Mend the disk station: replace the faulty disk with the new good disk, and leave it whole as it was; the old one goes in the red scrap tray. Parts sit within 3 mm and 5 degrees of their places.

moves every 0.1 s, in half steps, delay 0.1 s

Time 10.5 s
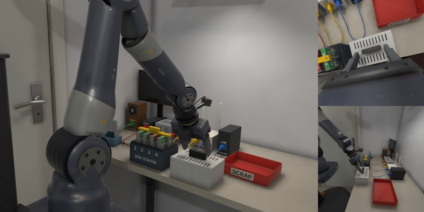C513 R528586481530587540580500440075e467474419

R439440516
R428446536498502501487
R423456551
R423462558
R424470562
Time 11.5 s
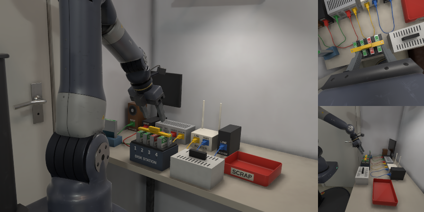C513 R493569507530587539580500439062e455473415

R492502513
R498500504
hold
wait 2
R504516507500500500496
R510532515
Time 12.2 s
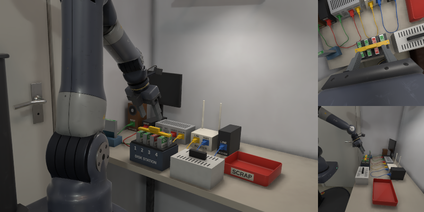C513 R492569509529587539580500440062e455473416

R513542520
R515542519
R512534514
R508522509
R504508502
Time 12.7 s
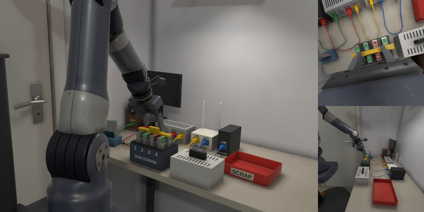C513 R495580513529587539580500440058e458475427

hold
hold
R502498499500500500460
R502500499500500500460
R501500497500500500460
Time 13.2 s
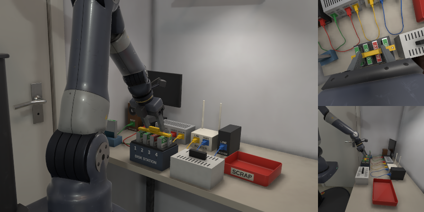C513 R495581514530587539580500439049e459475428

R499498498500500500460
R499498498500500500490
R499498498502500499490
R499492498502500499490
R499480498
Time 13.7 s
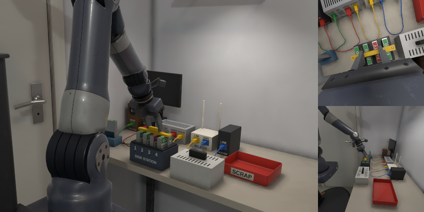C513 R495581514530587539580500439043e459475428

R499470498
R501470497
R502480499
R502490499
hold
